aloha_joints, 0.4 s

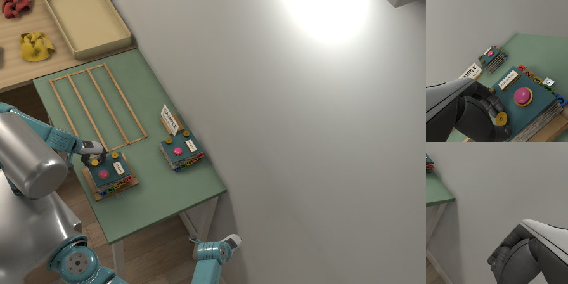R joints 100 83 -111 114 -127 47 -128, 469 -414 173, 1 0 -100, 100 -9 1, 0, tips 21 44 80, 18 48 125, 6 43 74. L joints 40 57 -67 132 21 -68 60, 387 186 87, 0 0 -100, -96 27 0, 26, tips 16 -26 125, 23 -67 125, 6 -67 126. Torso joints 332. Base. Camera -103 -664 1665, 47 33 -82, 70 -70 12
[0.692, 0.999, -1.163, 2.308, 0.362, -1.195, 1.041, 0.27, 0.016, -0.026, 0.125, 0.023, -0.067, 0.125, 0.006, -0.067, 0.126, 1.751, 1.453, -1.940, 1.996, -2.210, 0.823, -2.228, 0.00, 0.021, 0.044, 0.080, 0.018, 0.048, 0.125, 0.006, 0.043, 0.074, 0.332, 0.000, 0.000, 0.000]

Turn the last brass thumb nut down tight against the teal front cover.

[0.627, 0.842, -1.124, 2.305, 0.196, -1.540, 1.339, 0.14, 0.015, -0.032, 0.125, 0.023, -0.062, 0.125, 0.006, -0.061, 0.126, 1.752, 1.453, -1.940, 1.997, -2.211, 0.824, -2.227, 0.00, 0.021, 0.044, 0.080, 0.017, 0.047, 0.124, 0.006, 0.043, 0.075, 0.332, 0.000, 0.000, 0.000]
